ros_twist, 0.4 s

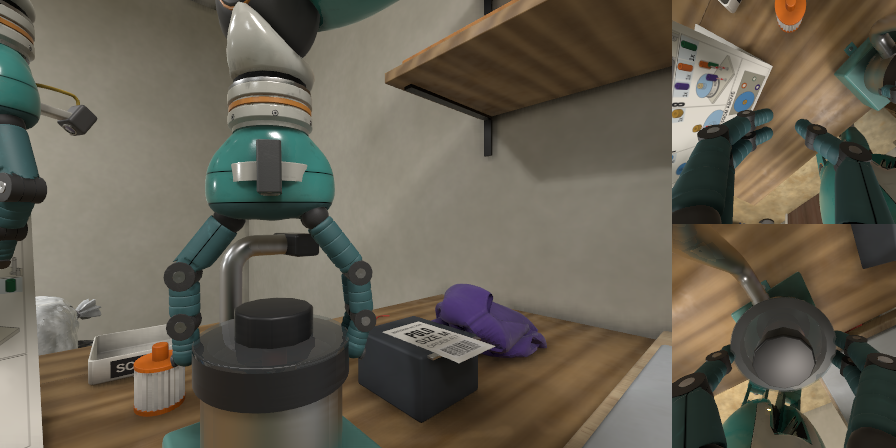R 395 137 1000, 2 -1 -100, 45 -89 1, 101, tips 0 -61 146, 12 58 146, -12 57 147. L 333 351 1067, 0 1 -100, 0 -100 -1, 24, tips 0 21 146, 12 -20 146, -12 -20 146. Base. Head 17 0. Camera 193 27 1083, 95 30 0, 30 -95 0

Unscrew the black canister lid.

right_twist: {linear: {x: -0.002, y: 0.001, z: -0.002}, angular: {x: -0.04, y: 0.02, z: 1.53}}
right_gripper: {position: 0.086}
right_thumb: {thumb_x: 0.000, thumb_y: 0.000, thumb_z: 0.000}
right_index: {index_x: 0.000, index_y: 0.000, index_z: 0.000}
right_middle: {middle_x: 0.000, middle_y: 0.000, middle_z: 0.000}
left_twist: {linear: {x: 0.000, y: 0.000, z: 0.000}, angular: {x: 0.00, y: 0.00, z: 0.00}}
left_gripper: {position: 0.024}
left_thumb: {thumb_x: 0.000, thumb_y: 0.000, thumb_z: 0.000}
left_index: {index_x: 0.000, index_y: 0.000, index_z: 0.000}
left_middle: {middle_x: 0.000, middle_y: 0.000, middle_z: 0.000}
cmd_vel: {linear: {x: 0.000, y: 0.000}, angular: {z: 0.000}}
head: {pan: 0.00, tilt: 0.00}
